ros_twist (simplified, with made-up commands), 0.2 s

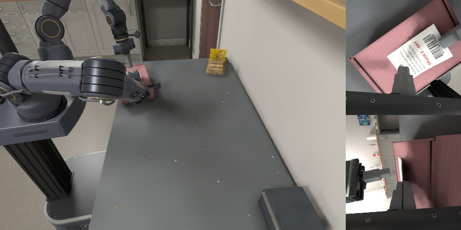R 391 57 93, -10 95 -29, 3 -29 -96, 0. L 381 161 111, 11 -18 -98, -56 -82 9, 0. Base. Camera 431 -832 629, 12 74 -66, 98 -18 -3

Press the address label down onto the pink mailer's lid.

right_twist: {linear: {x: -0.001, y: -0.004, z: -0.017}, angular: {x: 0.00, y: 0.00, z: 0.00}}
right_gripper: {position: 0.000}
left_twist: {linear: {x: -0.001, y: -0.006, z: -0.061}, angular: {x: 0.00, y: 0.00, z: 0.00}}
left_gripper: {position: 0.000}
cmd_vel: {linear: {x: 0.000, y: 0.000}, angular: {z: 0.00}}
